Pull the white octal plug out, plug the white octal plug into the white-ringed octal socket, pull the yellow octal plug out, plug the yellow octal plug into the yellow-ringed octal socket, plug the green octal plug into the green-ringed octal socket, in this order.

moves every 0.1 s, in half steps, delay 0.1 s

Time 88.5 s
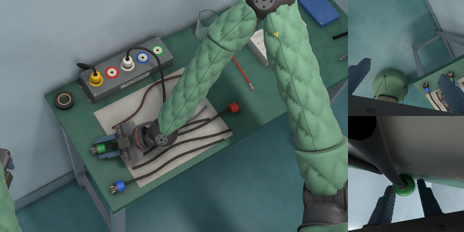C564 R470854389412545488532540414031e577725440 L424782330500600500519500598110e485745220

hold
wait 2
R501482498e495496494
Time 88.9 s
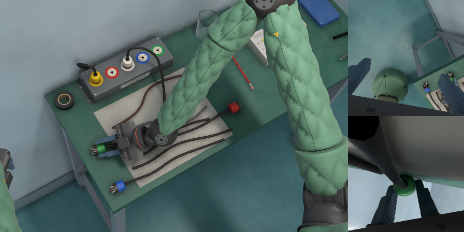C564 R470854389412546488532540414030e577725440 L424782330500600500519500598110e485745220

R503464500e506482489
R508442506502496497500e531464485
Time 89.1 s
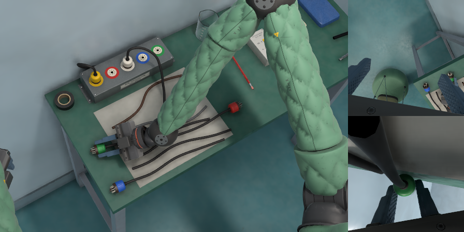C564 R470853389412545488532540414030e578724440 L424782330500600500519500598110e485745220

R513426517504492491500
R520418540509484482500
